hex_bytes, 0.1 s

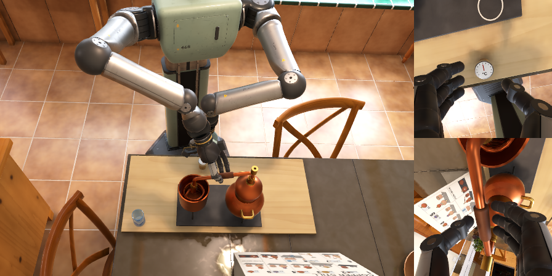R 105 1083 592, 41 84 -35, 13 33 94, 28, tips 0 -23 144, 23 21 146, 0 22 146, -23 22 147. L 58 1274 793, -2 99 -12, -96 1 28, 57, tips 0 38 145, 23 -36 147, 0 -36 147, -23 -37 147. Base. Camera 2164, 4 82 56, 100 -5 0

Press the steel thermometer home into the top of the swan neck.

8017FD7B2800800800AB58008128038008008008008008008008008008008057FC8008008008A2800800800800800800800800800800800800800800800
